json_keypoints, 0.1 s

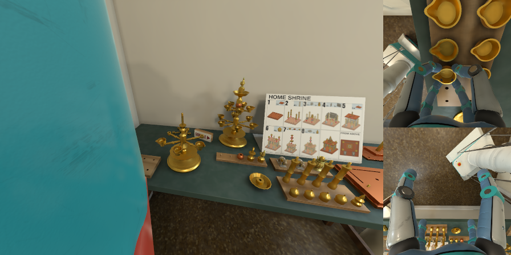R 276 -151 251, 0 0 -100, -8 100 0, 126, tips 0 -73 123, 72 0 123, 0 72 123, -72 0 123. L 85 560 36, 0 0 -100, -8 100 0, 27, tips 0 20 123, 22 0 123, 0 -20 123, -19 0 123. Base. Head 60 28. Camera 121 79 421, 44 76 -47, 87 -50 0
{"right": {"points": [275.0, -150.4, 371.2, 281.7, -223.4, 251.4, 269.3, -77.8, 251.1], "thumb": [0.0, -72.5, 123.2], "index": [72.4, 0.0, 123.3], "middle": [0.0, 72.4, 123.3], "ring": [-72.4, 0.0, 123.3]}, "left": {"points": [84.4, 559.6, 155.6, 82.7, 583.2, 35.7, 86.5, 536.2, 35.6], "thumb": [0.0, 20.1, 123.4], "index": [21.6, 0.0, 122.9], "middle": [0.0, -20.4, 123.4], "ring": [-19.2, 0.0, 123.2]}, "base": [0.0, 0.0, 0.000], "head": [1.048, 0.492]}

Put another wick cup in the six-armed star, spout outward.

{"right": {"points": [275.3, -150.5, 371.2, 281.6, -223.5, 251.4, 269.5, -77.9, 251.1]}, "left": {"points": [88.5, 562.1, 172.5, 87.4, 578.4, 52.6, 90.0, 546.2, 52.5], "thumb": [0.0, 12.7, 120.6], "index": [12.5, 0.0, 119.1], "middle": [0.0, -9.4, 118.4], "ring": [-10.6, 0.0, 119.5]}, "base": [0.2, 0.0, 0.000]}
